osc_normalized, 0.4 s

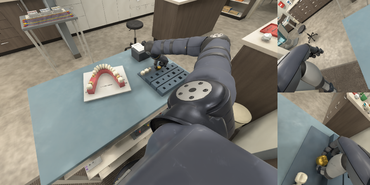R 384 -661 32, 0 0 -100, -37 -93 0, 16, tips 15 25 124, 16 68 125, 7 43 66, -9 40 59, -21 40 53. L 460 240 311, 0 0 -100, -100 0 0, 96, tips 15 12 123, 21 -106 124, 4 -106 125, -13 -107 122, -28 -104 102. Base. Head -52 52. Camera 96 -59 568, 38 -48 -79, -78 -62 0

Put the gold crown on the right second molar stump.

[0.057, -0.012, 0.006, 0.002, 0.015, -0.391, 0.98, 0.000, 0.000, 0.000, 0.000, 0.000, 0.000, 0.000, 0.007, -0.015, -0.006, 0.006, -0.009, -0.001, 0.009, -0.008, 0.000, 0.000, 0.000, 0.000, 0.000, 0.000, -1.00, 0.000, 0.000, 0.000, 0.000, 0.000, 0.000, 0.000, 0.000, 0.000, 0.000, 0.000, 0.000, 0.000, 0.000, 0.000, 0.000, 0.000, 0.000, 0.000, 0.000]
